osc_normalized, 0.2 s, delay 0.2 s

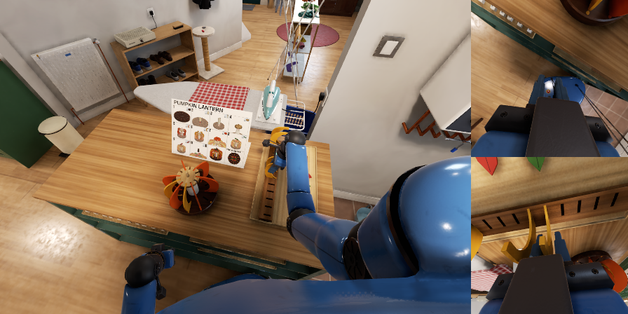R 545 -342 966, 13 22 -97, -86 51 0, 22. L 322 173 948, 37 -7 -93, -18 -98 0, 22. Base. Camera 101 -22 1740, 58 -18 -80, -30 -95 0

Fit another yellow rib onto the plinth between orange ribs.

[0.000, 0.000, -0.004, 0.000, 0.000, 0.000, 1.00, 0.000, 0.000, 0.000, 0.000, 0.000, 0.000, 0.54, 0.000, 0.000, 0.000]
